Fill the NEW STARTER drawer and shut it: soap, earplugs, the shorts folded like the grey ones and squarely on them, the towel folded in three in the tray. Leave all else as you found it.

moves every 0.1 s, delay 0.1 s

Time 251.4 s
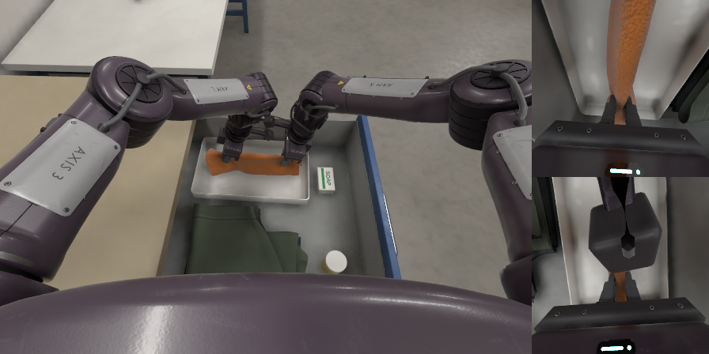C561 R515666358475597502506500600016e575559309 L470666361466594502494500400014e456560310 E500560

R500504499 L498503499
R500505499 L497504499
R500504500 L497504499
R500502499 L498502499
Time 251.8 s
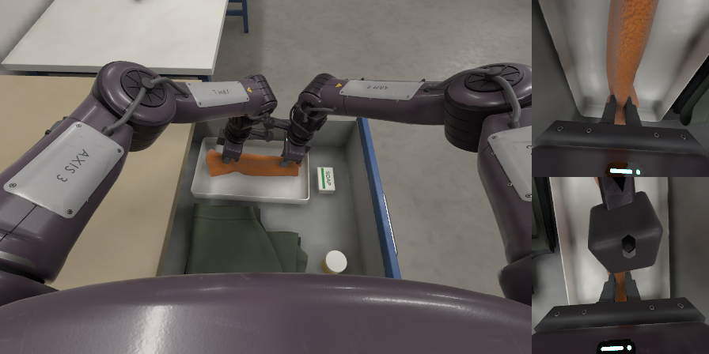C561 R514668359475597501506500600016e574560309 L470668361466594502494500400014e457561309 E500560

hold
hold
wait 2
R501499499500500499540 L499499498500501500540
R501499499500500499540 L499499498500501500540
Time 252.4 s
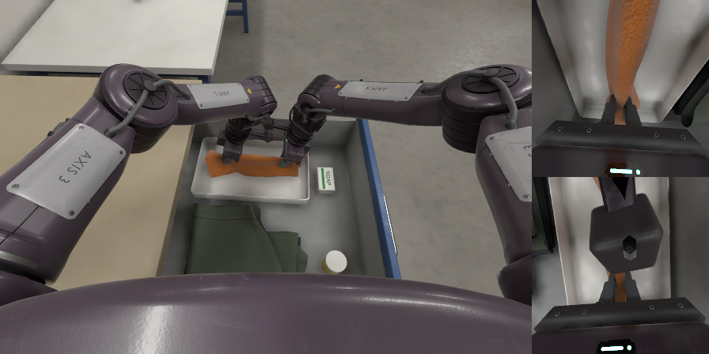C561 R514669359476597501506500600016e574561309 L470669361466594502494500400014e458562309 E500560

R501499499500501500540 L498498498500500500540
R501499499500501500540 L498498499500500501540
R500498499500501500540 L499499499501501500540
R499498499500500500540 L501499498501501500540
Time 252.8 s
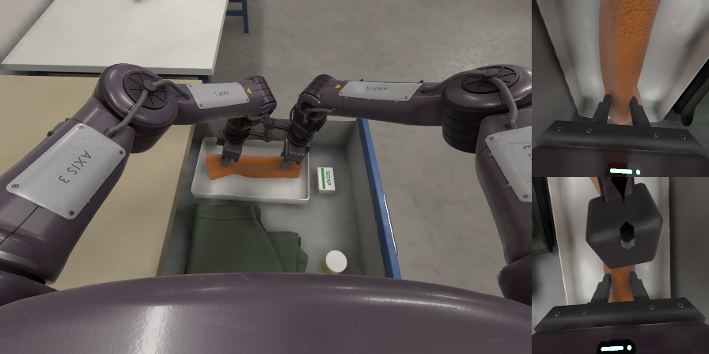C561 R515669359476597501506500600041e574561309 L469668362466594502494500400041e458562309 E500560

R499499498500500499540 L499498498500500500540
R499499498500500500530 L499499498500500500540
L499499498500500500539
hold
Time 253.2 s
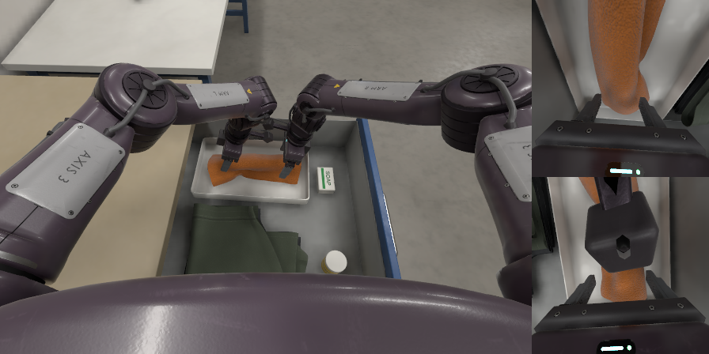C561 R515669359476597501506500600099e574561309 L469669362466594503494500400075e457562309 E500560

L500499498
hold
hold
hold
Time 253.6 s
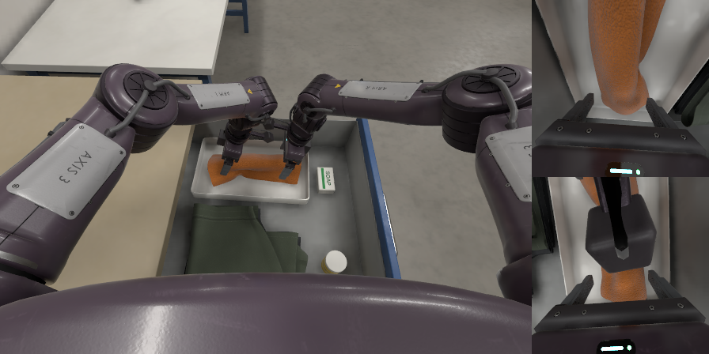C561 R515669359476597501506500600100e574561309 L470669361466594502494500400100e458562309 E500560

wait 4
L498498498
hold
hold
hold
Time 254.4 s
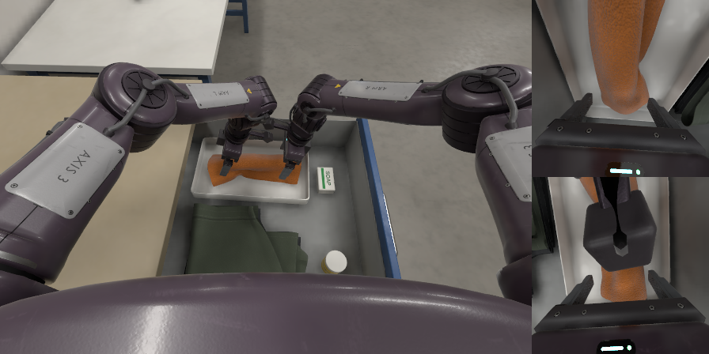C561 R515669359476597501506500600100e574561309 L469668361466594502494500400100e457561309 E500560

R501496499500500499497 L499495498500500500496
R502492498500500499489 L500490497500500500487
R503488497501500500500 L501486497
R504486497501500500480 L501483496500500500477
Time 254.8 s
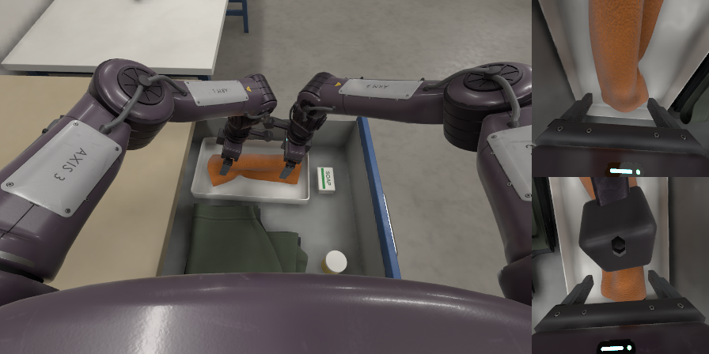C561 R515667358477597501506500600100e574560309 L469666361466594502494500400100e456560310 E500560

R505483497500500500500 L501480496500499500500
R505482497500501500490 L501480496501497499495
R504484497499504500500 L501485496501492499500
R503488496498508499500 L500492495502486498500
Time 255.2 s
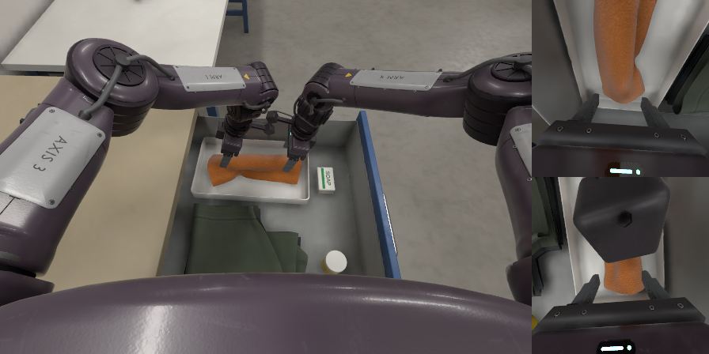C561 R517660358476597502507499600076e579556308 L470659360466594502496501400075e453554311 E500560

R502492497498512499500 L499497495503484498500
R500496497499514498500 L498498495502484498500
R499499496498513498500 L499499495502485497500
R499499497498513499497 L499499496503485497497
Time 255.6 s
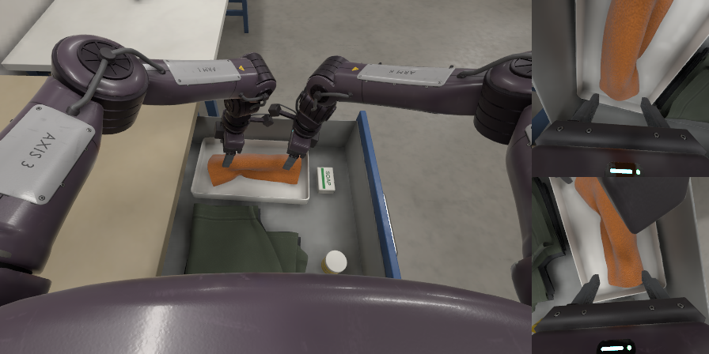C561 R518657357479598503523502597076e582555308 L470656359469595498518504402075e450554311 E500560

R500499497498514498500e496502501 L499499496503484498500
R500499497499514498500 L499499496503484498500
R499499497499514498500 L499500496503485498500e498501500
R499500497498514499500 L499500496502485498500e500499499
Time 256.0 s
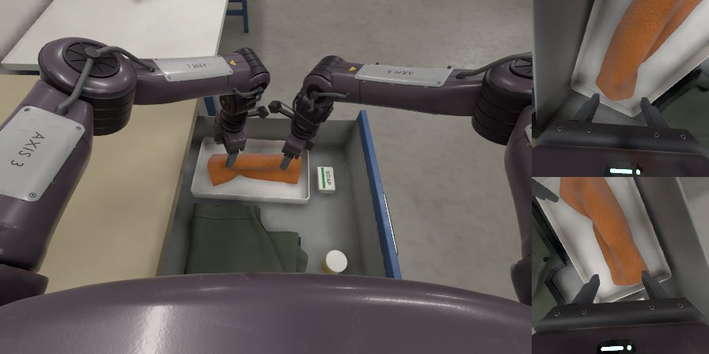C561 R518656356482598505543503590074e581555308 L470656358473596495542507409072e447554311 E500560

R499501497498513499500 L499500496502485497500e497499500
R499501497498513498500 L499500496503484497500e494501501
R499499497498514498500 L500500496503484498500
R499499497499514499500 L500500496503485498500
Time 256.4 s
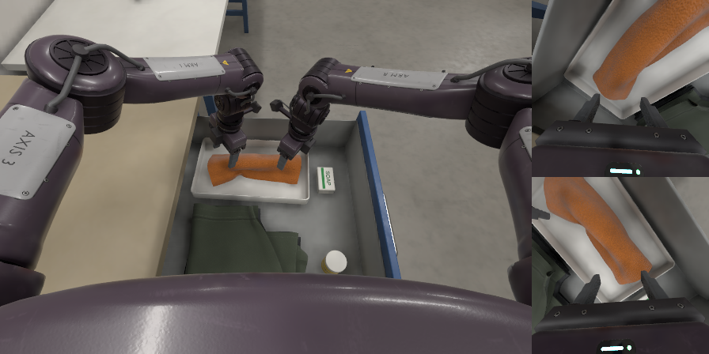C561 R518657355485599506561505579073e580557308 L470657357478597493562509422072e443554311 E500560

R500500497499513498500 L499500496503485497500
R500500497498513498500 L499499497502484497500e495500500
R499500497498514498500 L499500497502484498500
R499500497498514499500 L500500497503485498500e495500500
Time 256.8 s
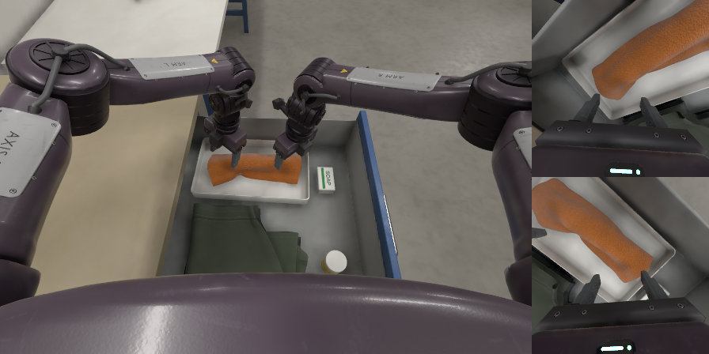C561 R518657354489599506577505564073e579559308 L470657356483598492579509440072e439554311 E500560

R499500496498514499500 L500500496503485497500
R500500496499514498500 L500499496503485497500
R499500497499513498500 L499500497502484498500
R499500497498513499500 L499500497502484498500
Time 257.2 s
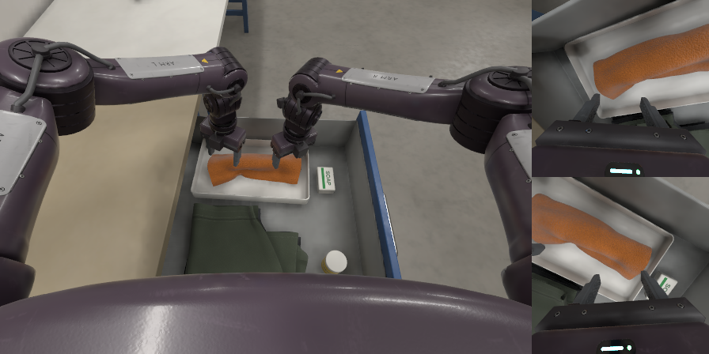C561 R517658353493600505589504546073e578561308 L470657355489599494592508461072e434554310 E500560

R500500497498514499500e492501502 L500500497503485498500
R500500496498514498500 L500500497503485498500
R499500497499513498500 L500500497503485497500
R499500497499513498500 L499500497503484497500
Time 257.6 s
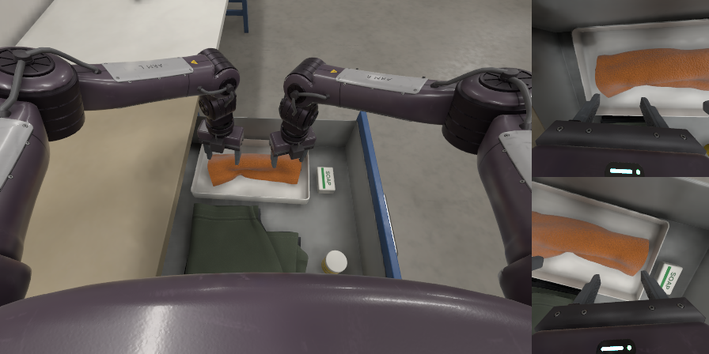C561 R517658352496600503597503526073e575562308 L470657354493600495599506484072e429556309 E500560

R500500496498514499500 L500500497502484498500
R500500496498514499500 L500500497502485498500
R500500497499512498500 L500500497502487498500
R499499497499510499500 L500500498502489498500
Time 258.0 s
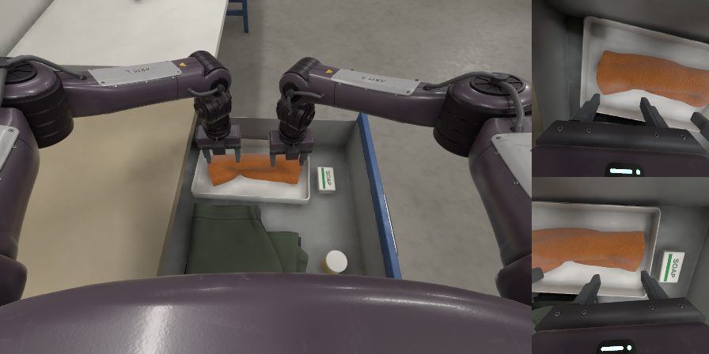C561 R517658351499600501600501505073e573563309 L470658353497600498600503509072e424558307 E500560

R500499497499507499500 L500499498502492499500
R501500498499505499500 L500499498502494499500
hold
L500499499500499500500
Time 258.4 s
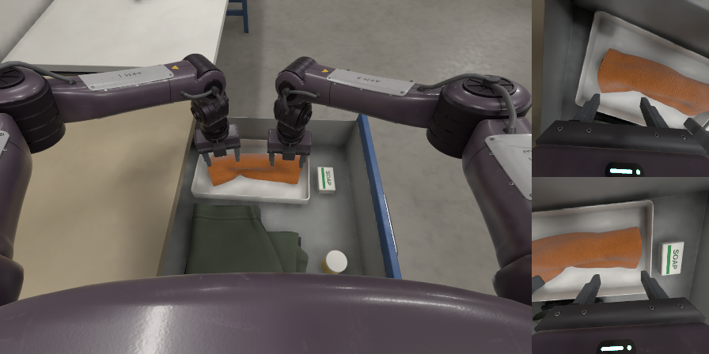C561 R517658351501600500600499493073e572564309 L470658353500600500598500522072e421559306 E500560

hold
hold
R500499499
hold
L500499500
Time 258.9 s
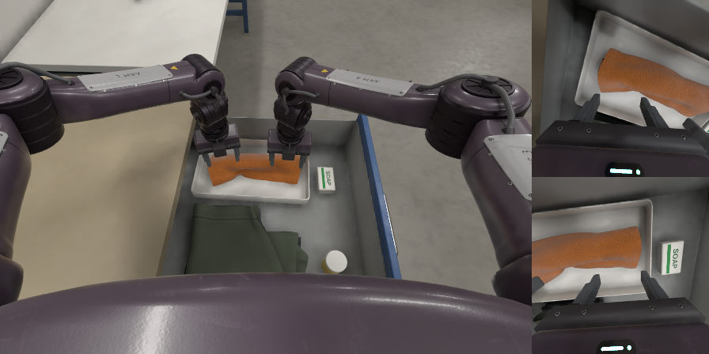C561 R517658351501600500600499492073e572564309 L470658353500600500597500523072e421559306 E500560

L501500500
hold
hold
hold
R500503499500500500497 L500502499
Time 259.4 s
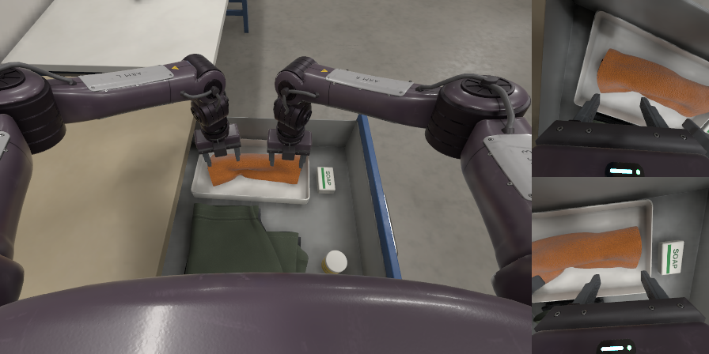C561 R517658351501600500600499492073e572564309 L470658353500600500597500523072e421559306 E500560

R500507500 L499506499500500500496
R499511501 L499512499
R499514502501500500494 L500515500500500500494
R499517503 L500517500
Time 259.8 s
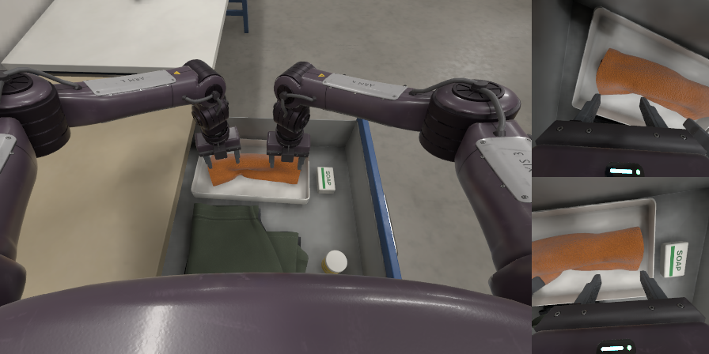C561 R516662351501600500600499492066e570566309 L470662353500600500597500523066e422561306 E500560

R499519503 L500519500
R499518502 L499519500
R499516502 L499516500
R499514500 L500513499
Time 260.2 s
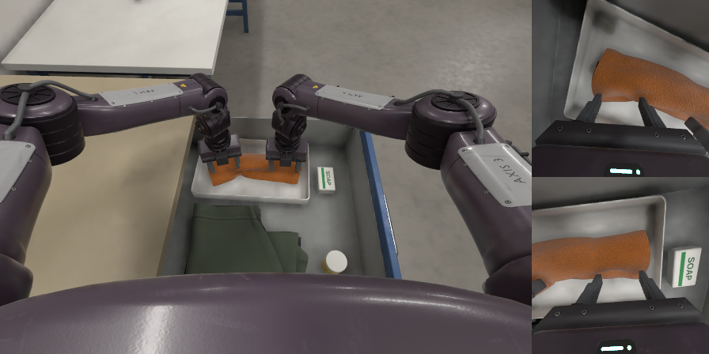C561 R516671353501600500600499492066e566570308 L470671354500600500597500523066e425566306 E500560

R500510499500500501497 L500510499501500500497
R500508499 L500508499
R501507499 L500507499500500500500
R501507499 L500507498
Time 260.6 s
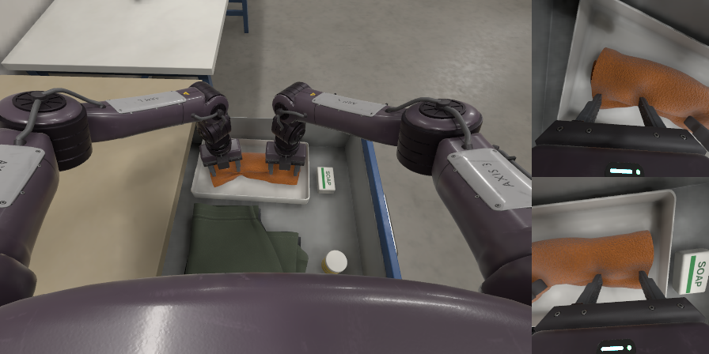C561 R515676353500600500600500492066e564573307 L470675354500600501597500523064e426569306 E500560

R501507500 L499508498
R501507499 L499508498
R502508498 L498507498
R502508499 L498507498
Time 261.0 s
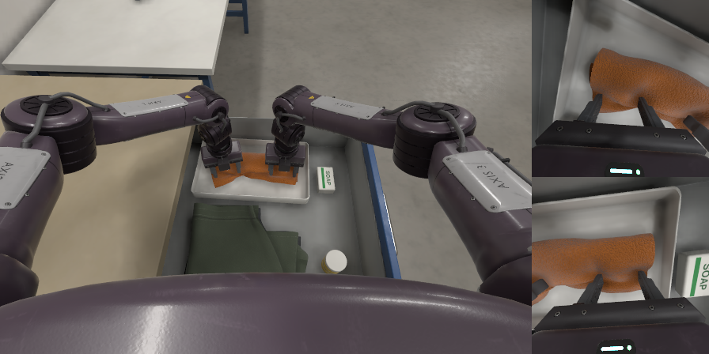C561 R515678354499600500600501492063e562574308 L470677355501600501597499523064e427570307 E500560

R502508499 L498507499
hold
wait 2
R502506498 L498505498
R502505498e492499501
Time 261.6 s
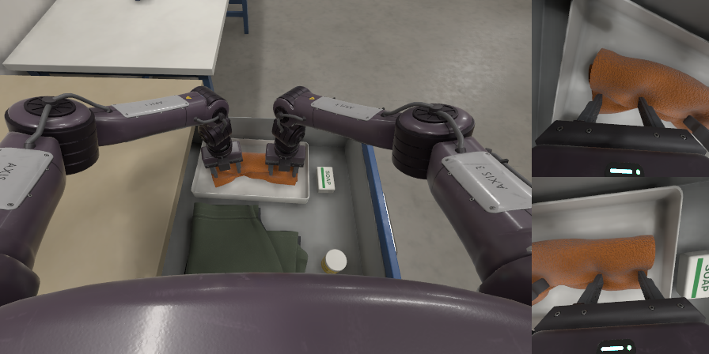C561 R515678355499600501600501493063e562575308 L470678356501600501597499522064e428571307 E500560

R502505498499501498493 L498504498499500501492
R502505498
R502504498500500498490 L498503498499499501490
hold
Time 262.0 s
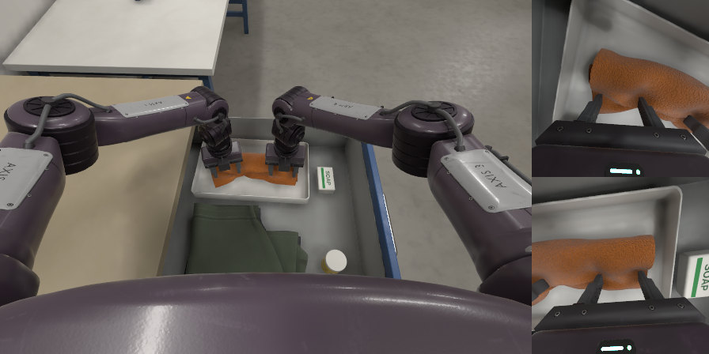C561 R515678355499600500600501492063e562574308 L470678355501600501597499522064e427571307 E500560

hold
R503505498499501498493 L497504498499500502494
hold
R504504499
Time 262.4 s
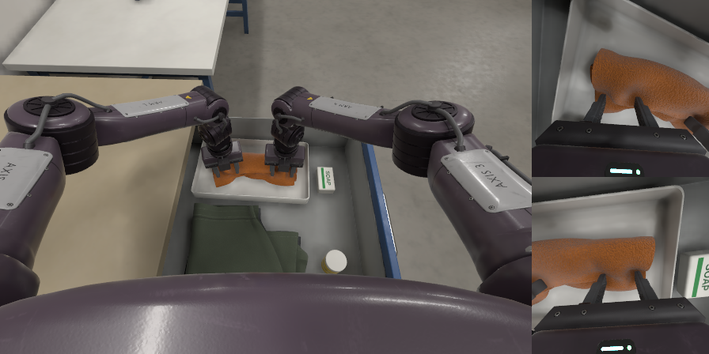C561 R515678354499600500600501492051e562574308 L471678355501600501597499523051e428571307 E500560

R504504499500500499492 L497503498500500501490
L497503498500500501490
R505504499500501498490 L497503498499500501493
hold
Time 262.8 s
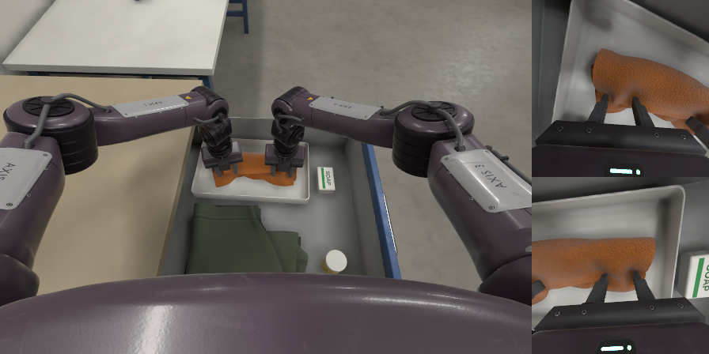C561 R515678354499600500600501493045e562574308 L471678355501600501597499523042e427571306 E500560

R504504499500501498492 L498503498500500502491
hold
R505504499499500499490 L498503498499500501492
hold
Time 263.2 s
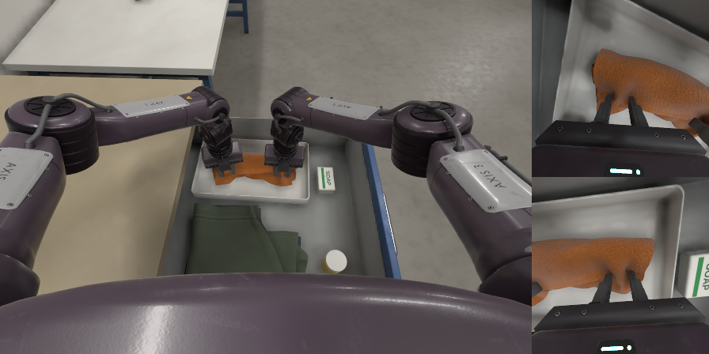C561 R515678354500600501600500492031e561574308 L470678355500600501597499522029e428571306 E500560

R505504499500501498490 L496504498499499501490
hold
R506504499500501499491 L497503498500500501492
hold
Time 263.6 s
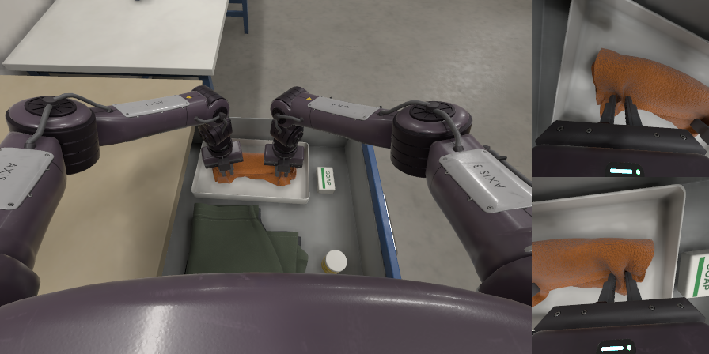C561 R514678354499600500600501492018e561574308 L471678355501600500597499523016e428571307 E500560

R506504499500501498493 L497504499500500501495
R505504499500501498493 L497504499500500501495
R505503499500501499494
R505504499499500499494
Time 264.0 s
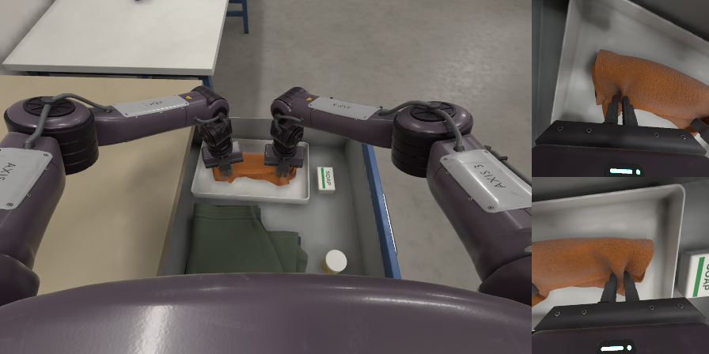C561 R514678354499600501600501492013e561574308 L471678355502600501597498522006e427571306 E500560

R505504499499500498494
R505503499500501498500
L496504498499499502500
hold
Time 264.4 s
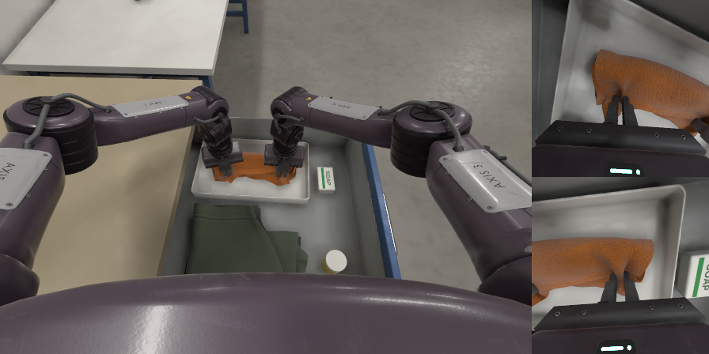C561 R514678354499600500600501493012e561574308 L471678355502600501597498522006e427571306 E500560

hold
R504502499 L496502498500501502500
R503500499 L497500499500502502500
R501497499500500499500 L499498499500503501500
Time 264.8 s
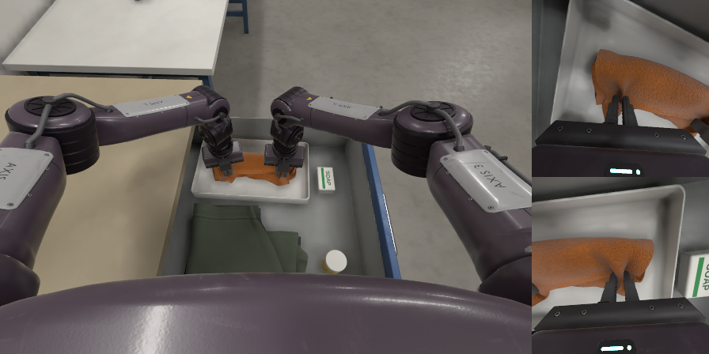C561 R514678354499600500600501493012e561574308 L471677355501600501598499522006e428571306 E500560

R499494499 L501495499500504501500
R497491499 L503492500500504501500
R495488500500499500500 L505488500500505501500
R496486500500499500500 L505485500500505500500e506491505
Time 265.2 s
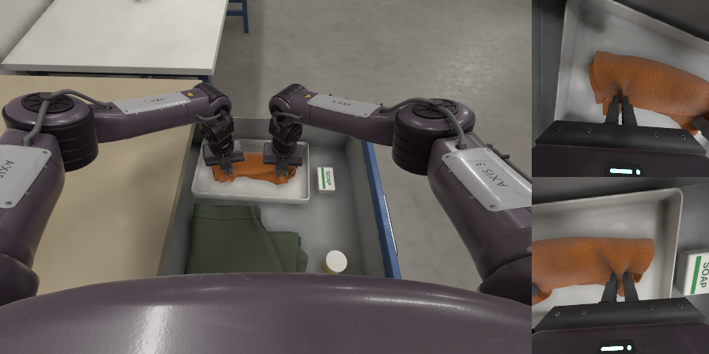C561 R514676353500600500600500493011e562573308 L472675354500600501599500517005e428569306 E500560

R498485500 L503484501500504500500e504489504
R499484500 L502484501500503500500
R498483501 L502484501500503500500
R498484501 L502484501500504500500
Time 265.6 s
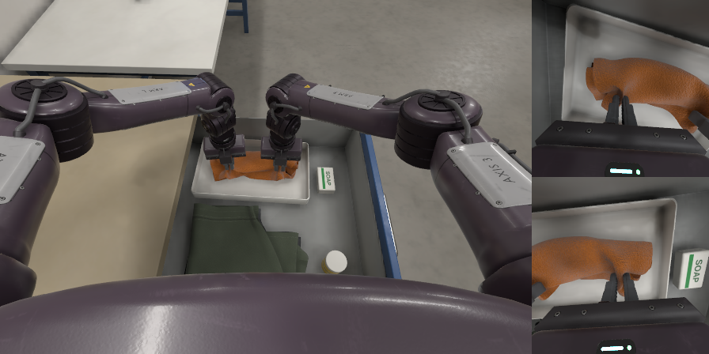C561 R512669354500600500600500493011e562570308 L473669355500600501599500511005e428565307 E500560

R499484501 L501484501500504500500
R499486500 L502486501
R499488500 L502488501500502500500
R500491500 L501491500500502500500
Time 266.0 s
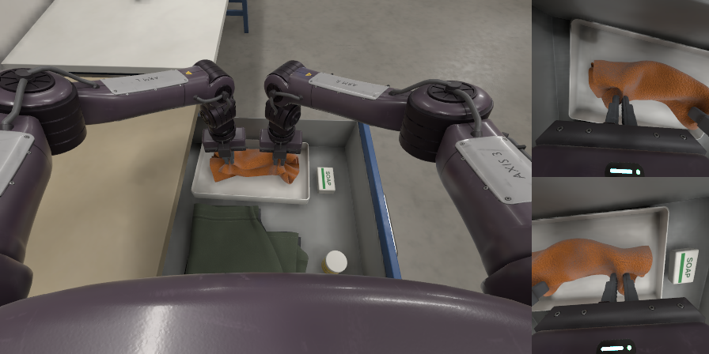C561 R511663355500600500600500493011e563567309 L474662356500600500600500506005e427561308 E500560

R500493500 L501493499
L501496499500501500500
hold
hold
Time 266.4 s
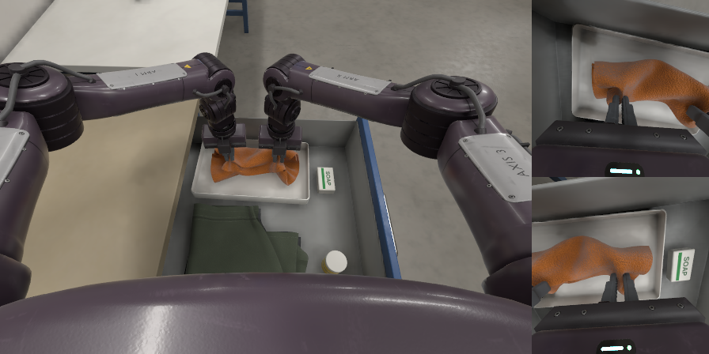C561 R511660356500600500600500493011e563565310 L474660357500600500600500504005e427560308 E500560

hold
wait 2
R501502499 L500501500
R502506500 L501503501
R503511502 L502505503
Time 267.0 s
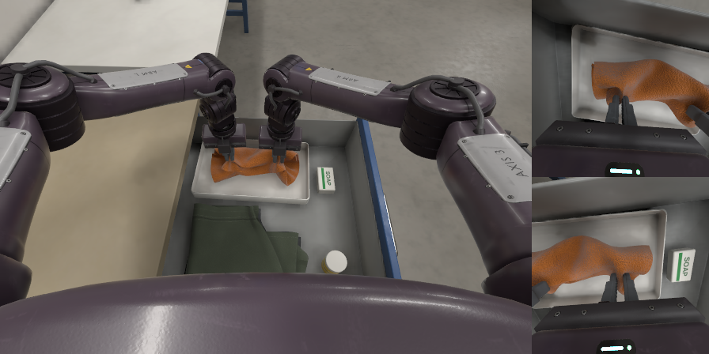C561 R511661356500600500600500493011e563566310 L474660357500600500600500504005e427560308 E500560

R503513503 L502506504
R503514502 L502506505
R503515502 L502506505
R503515503 L502506504
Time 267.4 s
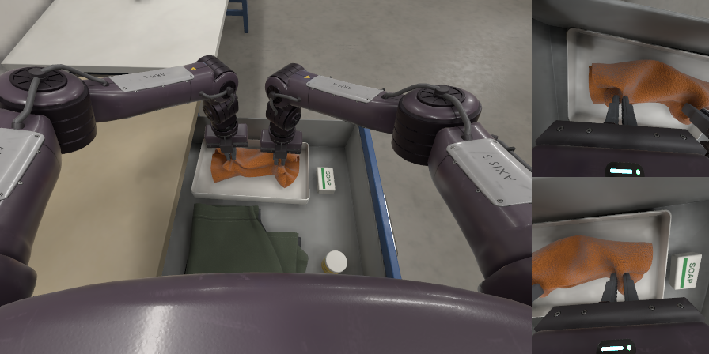C561 R512667357500600500600500493011e560568309 L475663359500600500600500504005e431562309 E500560

R503514503 L502506503
R502510501 L501504503
R501506500 L501503502
hold
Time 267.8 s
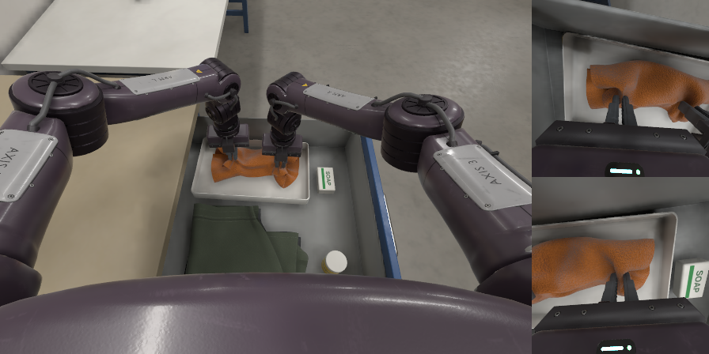C561 R513673359500600500600500493011e557572308 L476666362500600500600500504005e434563309 E500560

hold
hold
hold
R501500499500500500529
hold
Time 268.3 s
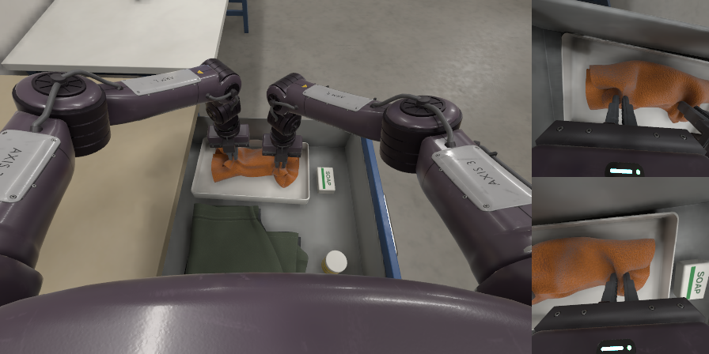C561 R513673359500600500600500493011e557572308 L476666362500600500600500504005e435564309 E500560

hold
hold
hold
hold
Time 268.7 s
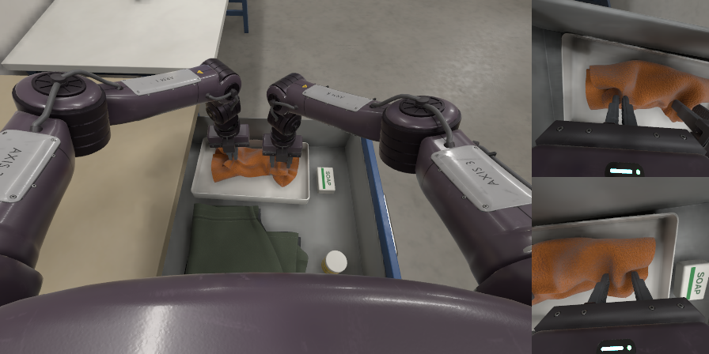C561 R513674359500600500600500493040e556572308 L476666362500600500600500504005e435564309 E500560

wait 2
R501496496 L500497500
R501493494 L499494502
R502489493 L499491505
R502487491500500500503e509491503 L498489506
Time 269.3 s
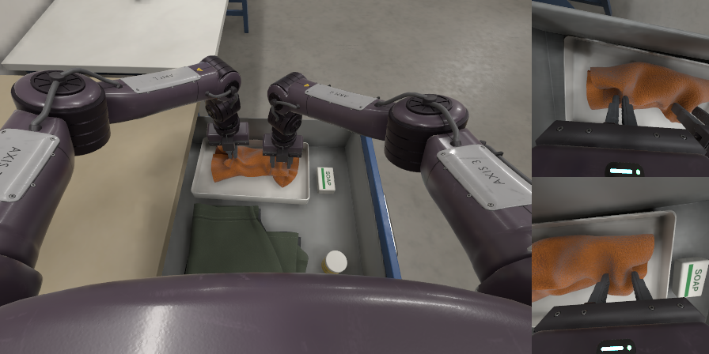C561 R513672358500600500600500494040e558572308 L476664363500600500600500504005e435563309 E500560

R504485490 L498487507
R503483489 L497486509
R503483489 L498485509
R503484488500500500504 L498485508
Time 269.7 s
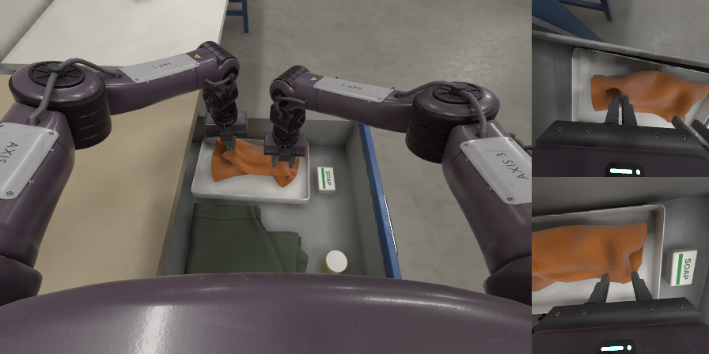C561 R515665354500600500600500493042e565567309 L475659367500600500600500504005e436561310 E500560

R503484488 L498486510
R502484488 L498486511
R502485486 L499487510
R502486485 L499488510
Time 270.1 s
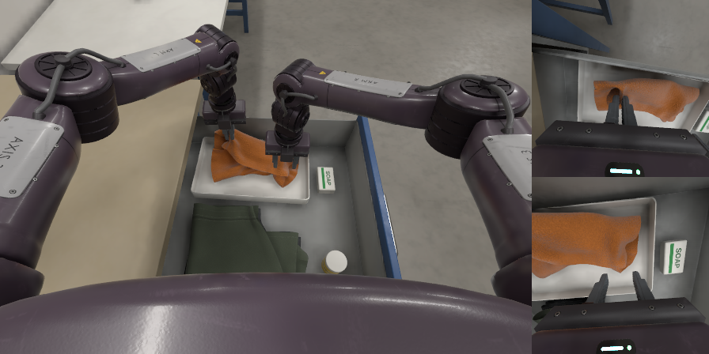C561 R516658349500600500600500493044e571564309 L474653372500600500600500504005e440558310 E500560

R502488487 L499490509
R502489490 L499491508
R501492492 L499492506
R500494493 L499494503
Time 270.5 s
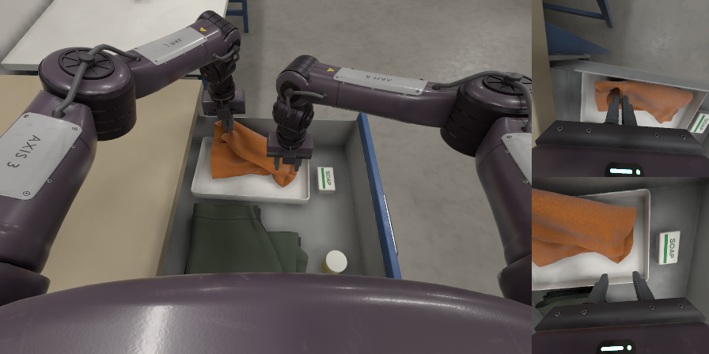C561 R516653344500600500600500493044e576563308 L474649377500600500600500504005e447557311 E500560

hold
L499498497
hold
hold
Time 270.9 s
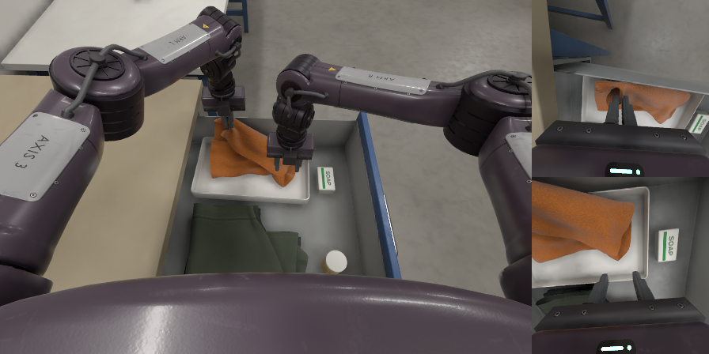C561 R516652343500600500600500493044e577562308 L474648378500600500600500504005e450557311 E500560

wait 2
L499500496
L498500494
hold
R500499499
hold
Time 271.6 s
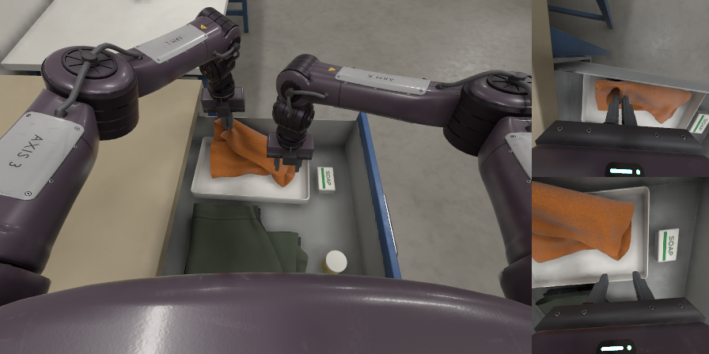C561 R516652343500600500600500493044e577562308 L473648378500600500600500504005e448557311 E500560

hold
R501499499501498500500 L500497496
R500500498503495500500 L500496494
R500500498505492499500 L499495493
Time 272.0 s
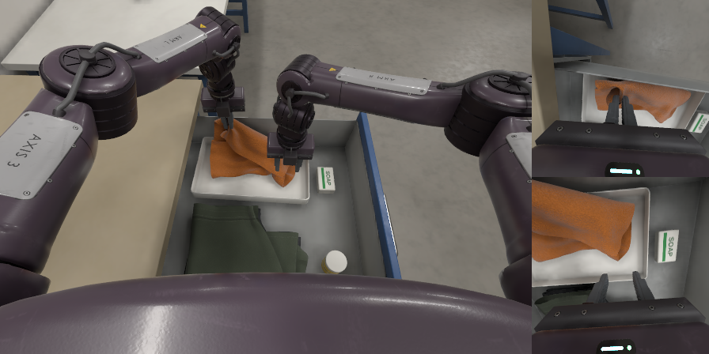C561 R516652343500600501600500496044e577562308 L473648377500600500600500504005e447556311 E500560

R500500497507490499503 L498493492
R500500497508489499500 L499492491500501500500e493492501
R500501497509488499500 L499491490
R500501498509487499500 L499491491
